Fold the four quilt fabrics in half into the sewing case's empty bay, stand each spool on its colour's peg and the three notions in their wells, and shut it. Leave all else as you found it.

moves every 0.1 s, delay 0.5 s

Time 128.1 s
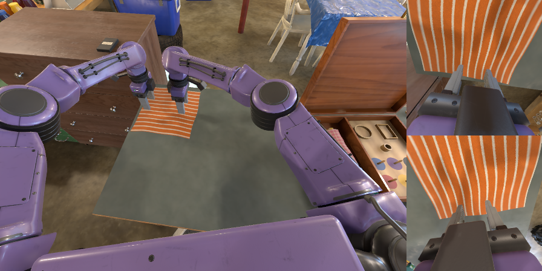C558 R480636373500600499515501599050e539570314 L443636379500600500485500401050e419561300

hold
hold
R500502500 L500502500
R500505500 L500506500
R499510500 L500511500
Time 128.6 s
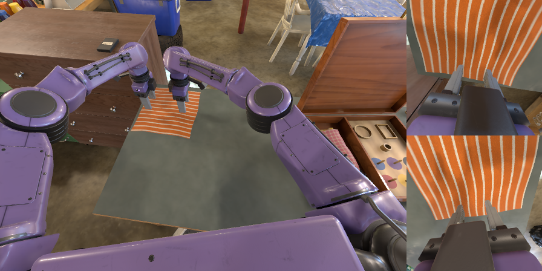C558 R480637375500600500514500599050e537572314 L443637380500600500486500401050e422563301

R499514500 L499514501
R498516500500499501500 L499516501499500499500
R499516501 L499516501
R499513501 L500513500
R500510501500500500500 L500511500500499500500
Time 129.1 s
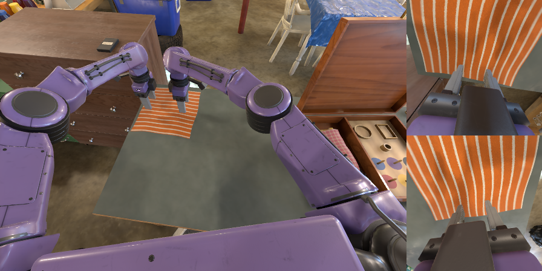C558 R480638375500600500514500599050e537572314 L443638380500600500486500401050e422564301

R500506500
hold
hold
hold
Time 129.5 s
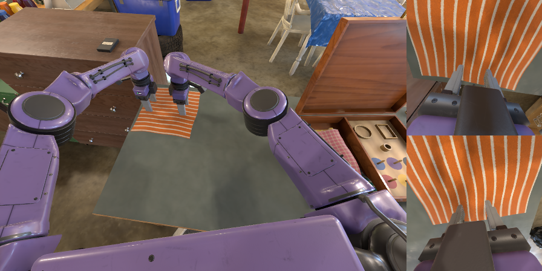C558 R480642375500600500514500599050e536575314 L443642381500600500486500401050e423567302

hold
L500501500
R500501500 L500502500
R500503500 L500503500
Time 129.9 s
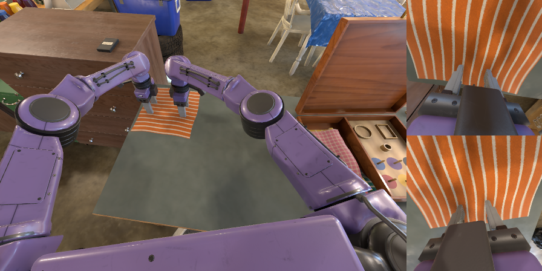C558 R480645375500600500514500599050e535576313 L443645381500600500486500401050e424569302

R500504500 L500504500
R500504500 L500504500
R500505500
hold
R500504500 L500503500
hold
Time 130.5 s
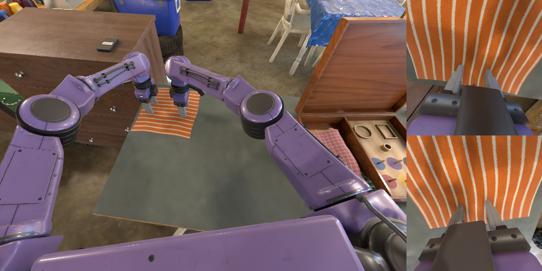C558 R480645375500600500514500599050e534576313 L443645381500600500486500401050e424569302

hold
R500503500500500500494 L500503500500500500494
hold
R500503501500500500494
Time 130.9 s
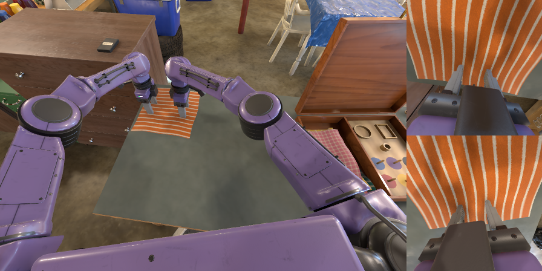C557 R480646376499600500514500599050e534577313 L443646381500600500486500401050e424569303

L500504501500500500494
R500503501500500500494
L500504501500500500494
R500503501500500500494
L500504501500500500494
R500504502500500500494
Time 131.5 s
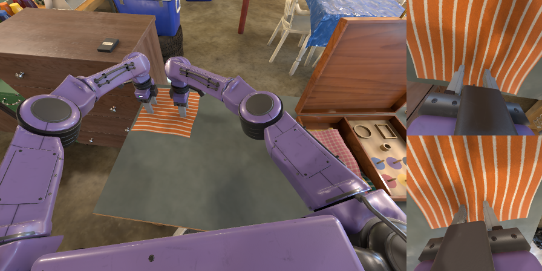C557 R480646376499600500514500599040e534577313 L443646381500600500487500401045e424569303

L500504501500500500494
R500504501500500500494
L500504501500500499494
R500503501500500500494
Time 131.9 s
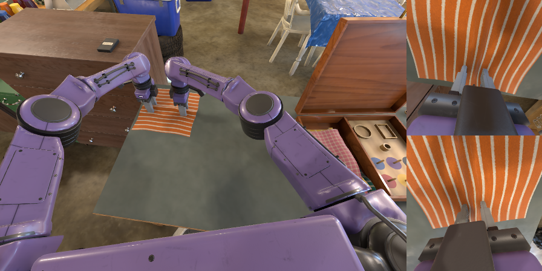C557 R480646376499600500514500599030e534577313 L443646381500600500487500401034e424569303

L500504501500500500494
R500504501499500500495
L500504501500501500495
R500503500499500500497
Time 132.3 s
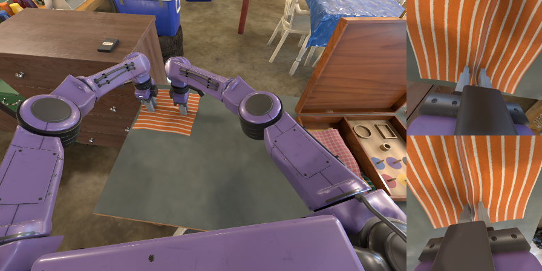C557 R480646376499600500514500599019e534577313 L443646381500600500487500401024e424569303

L500504501499500500497
R500504500500500499497 L500504501499500500500
L500505501500500500497
L500504501
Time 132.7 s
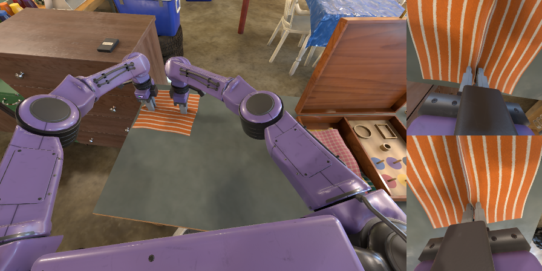C557 R480646376499600501514500599009e534577313 L443646381500600500487500401014e424569303

R500504501500500500504
L500504501500500500504
hold
hold
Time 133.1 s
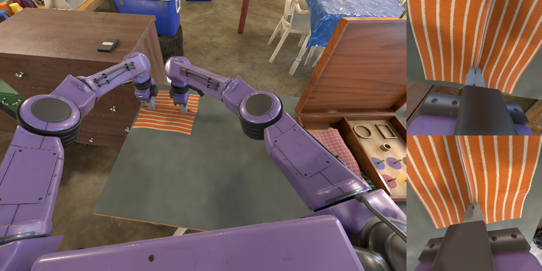C557 R480646376499600500514500599002e534577313 L443646381500600500486500401003e424569303

hold
hold
hold
hold
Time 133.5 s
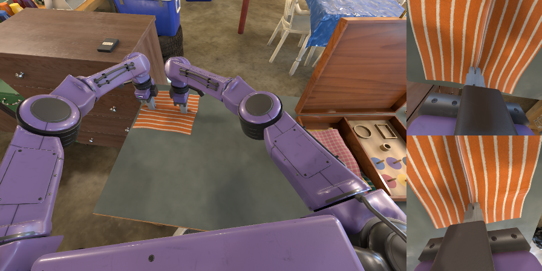C557 R480646376500600501514499599002e534577313 L443646381500600500486500401002e424569303

hold
R500496500 L500497501
R500488500 L500489501
R500476501 L499476501
R500465500 L499465500
R500458499499500500500 L500459499
R501457499 L500457499499500500500
R501458500 L500458500
R500459499 L500458500
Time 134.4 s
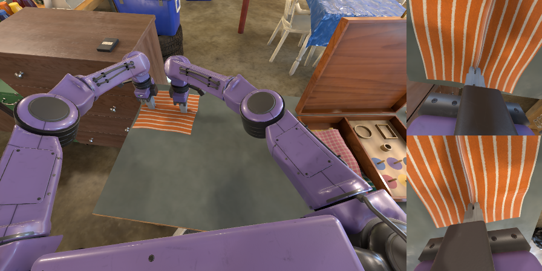C558 R480644375500600500514500599002e535576313 L443644381500600500486500401002e424568302

R498460495 L498460495
R496462488 L496462489500501500500
R492468479500502499500e512480501 L492468482500502500500
R489473472500504500500 L490473476500504500500e470476484
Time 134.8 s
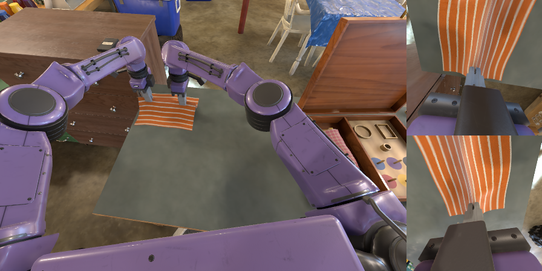C558 R480631376500600500514500599002e536570314 L443631381500600500486500401002e422562301

R488480466500505500500 L488479472500505500500
R487483464499505500500 L488484470499506500500
R486487462499505500500 L488487468499506500500
R486489462499505500500 L488489467499505500500
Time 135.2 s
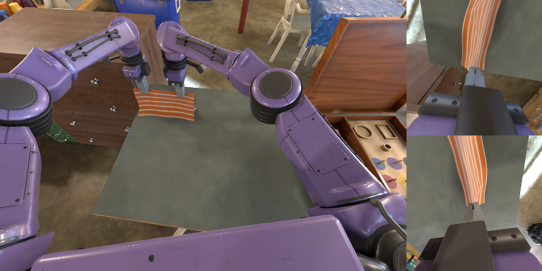C558 R479618374500600500514500599002e537562313 L442618379500600500486500401002e421555299

R486490461500505500500 L487490467500505500500
R486491461500505500500e504486497 L487491467500505500500
R486491461500505500500 L487491467499505500500
R485491461499505500500 L488491467499505500500
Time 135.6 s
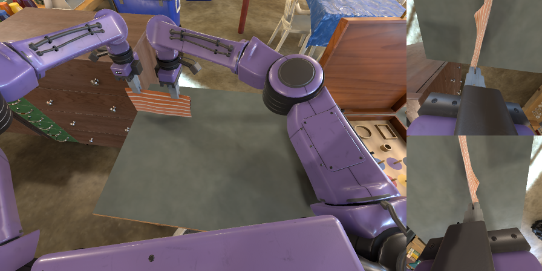C558 R475611363500600500519500598002e543556314 L438612371500600500480500402002e411547293

R485491461499505500500 L487491467499505500500
R485491461499505500500 L487491467500505500500
R486491461500505500500e496486493 L487491467500505500500e475499473
R485491461500505500500e495487493 L487491467499505500500
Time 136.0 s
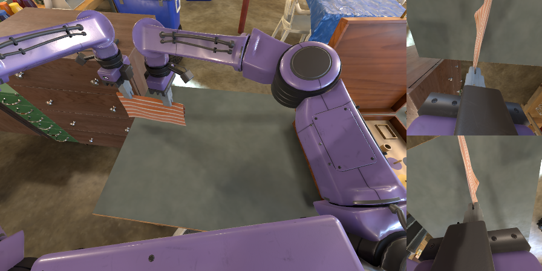C558 R470608351500600500525500597002e545549313 L434608360500600500475500403002e401541285

R486490461500505500500e494487492 L487491468499505500500
R486491462499505500500e492487491 L487491468499505500500
R486491462499505500500e491486490 L487491468500505500500
R485491461499505500500e490486489 L487490467500505500500
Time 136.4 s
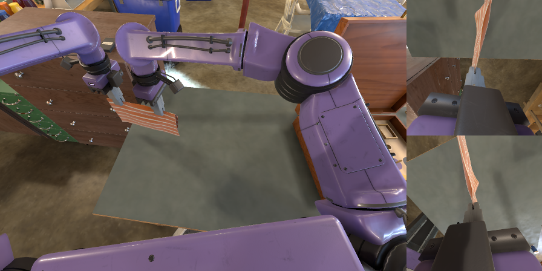C558 R465605338500600500530500595002e544545311 L430605349500600500470500405002e393539276

R485490461500505500500e489486489 L487490467499505500500
R486491462500505500500e489487488 L488491468499505500500
R488492468500504500500e490490490 L490493474499504500500
R491495476500503500500 L492494480
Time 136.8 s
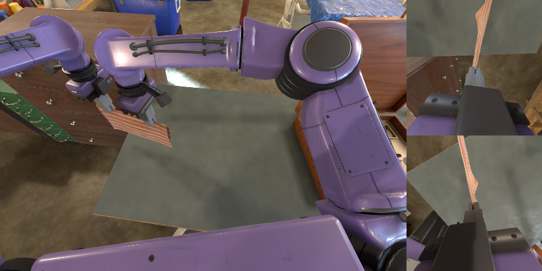C558 R461602326500600500535500594002e543540308 L426602339500600500464500407002e385539267

R495497485 L495496488499502500500
hold
R500499498
hold
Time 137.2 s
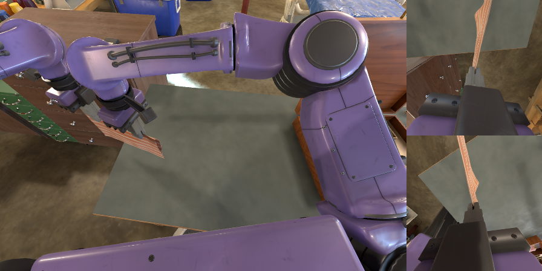C558 R456599313500600500541500591002e539536305 L422599329500600500459500409002e379541258

hold
hold
B499500500
B491500503
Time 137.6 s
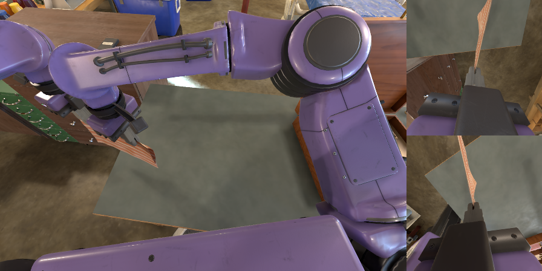C558 R454598308500600500542500591002e537534302 L420598324501600499457499410002e377542253

B477500509
B461499515
B449499519
B443499520
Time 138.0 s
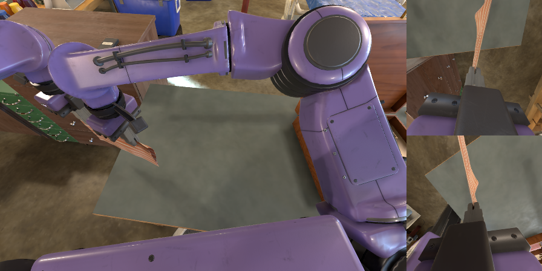C558 R454598308500600500542500591002e537534302 L420598324500600499457499410002e377542253

B443499520
B449499519
B460499514
B476500508
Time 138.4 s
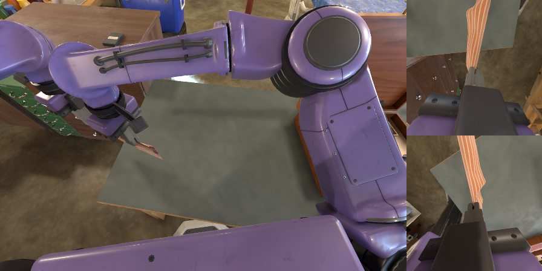C558 R454598308500600499542501591002e538534303 L420599324500600498457498410002e377542255

B491500501
B500500493
B501500483
B501500471
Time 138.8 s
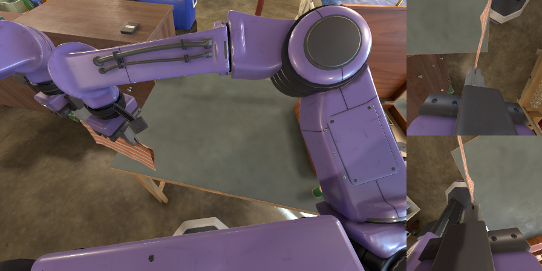C557 R454598309500600500542500591002e537534305 L420598325500600499457500410002e376542257

R502499498 B500500461
L502498499 B500500452
B499500443
B500500435
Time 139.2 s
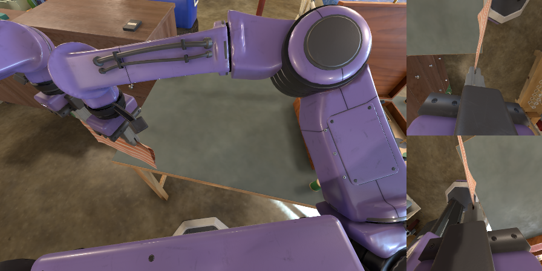C558 R454598308500600500542500591002e537534302 L420598324501600499457499410002e376542252

R501500501 B500500428
L501500500 B500500424
R502499500500501500500 B500500420
L501500500 B500500417
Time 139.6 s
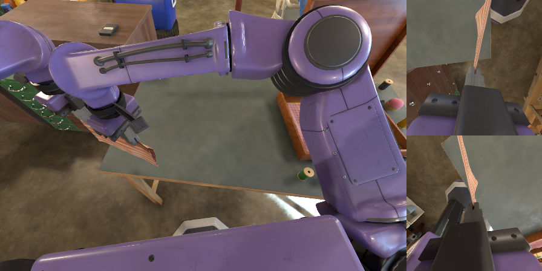C557 R454598309500600500542500591002e536534304 L420598325501600499457499410002e376542251

R501500500 B500500415
B500500416
B500500418
B500500421
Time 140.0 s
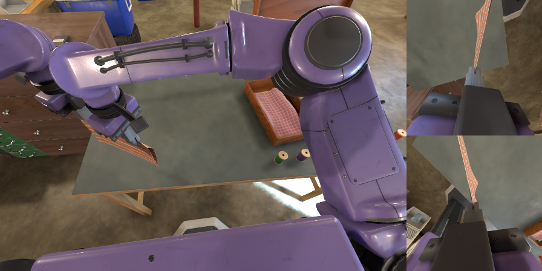C558 R454598309500600500542500591002e535534303 L420598325500600499457499410002e376542250

B500500425
B500500431
B500500438
B500500447
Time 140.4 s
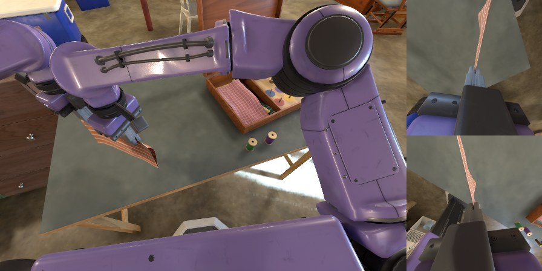C558 R454598309500600500543501590002e535534303 L420598325500600499457499410002e376542250

L499499499 B500500456
R499500499 B500500465
B500500475
L499500499 B500500486
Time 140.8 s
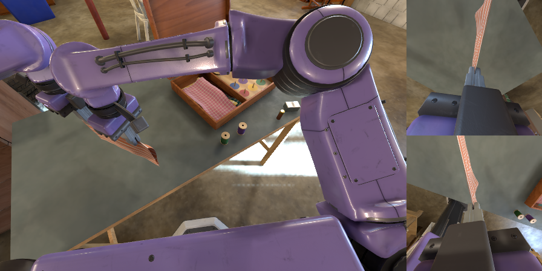C558 R454598309500600500543501590002e536534303 L420598325500600499457499410002e376542251

R499500499500499500500 L498500499 B503500493
B512500489
B527499476
L501502504 B542498461
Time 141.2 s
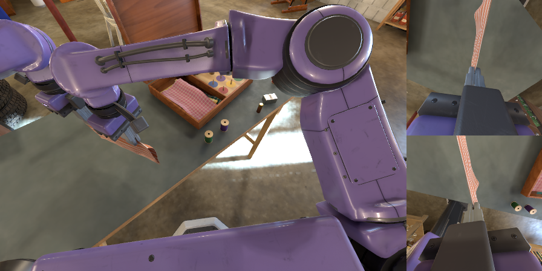C558 R454598309500600500543500590002e537534303 L420598325500600499457499410002e376542252

R503502507 B554498452
R503501506499501500500 B560497448
L501500502 B561497445
B558497447
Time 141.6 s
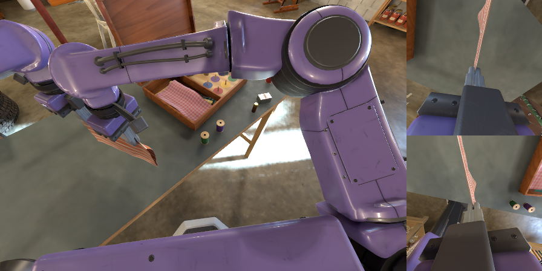C557 R454598309500600500542500591002e537534303 L420598325501600500457500410002e377542252

B550498455
B539498465
B524499478
R500499496
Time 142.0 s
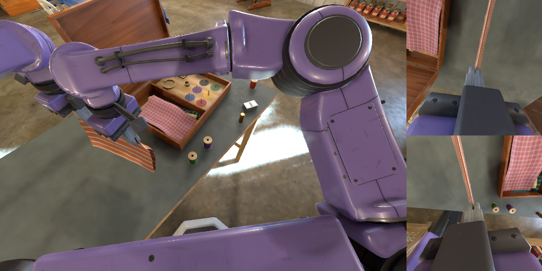C558 R454598308500600499543501590002e536534299 L420599324501600499457499410002e377542246

R499498494 L499498494
hold
L499499498
R501501503
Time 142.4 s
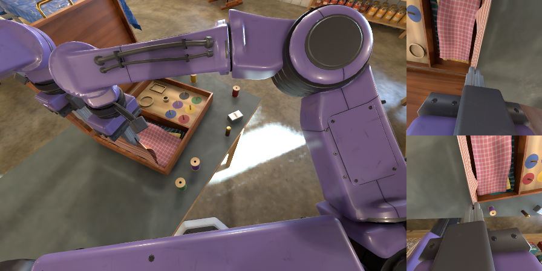C558 R454598308500600499543501590002e537533300 L420599324500600498457499410002e377542249

hold
hold
hold
hold
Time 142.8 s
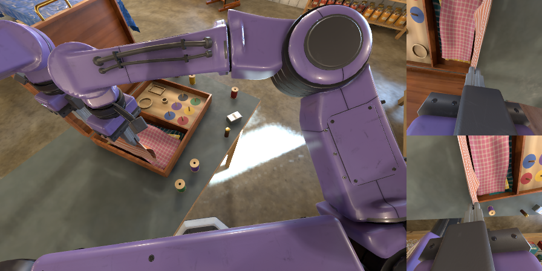C557 R454598309500600500543500590002e537534303 L420598325501600500457500410002e377542254

hold
hold
hold
hold
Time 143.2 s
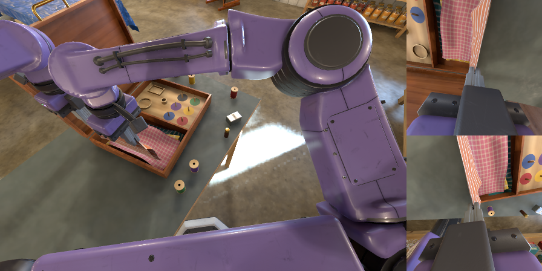C558 R454598308500600500543500590002e537534302 L420598324500600499457499410002e376542253

hold
hold
hold
hold
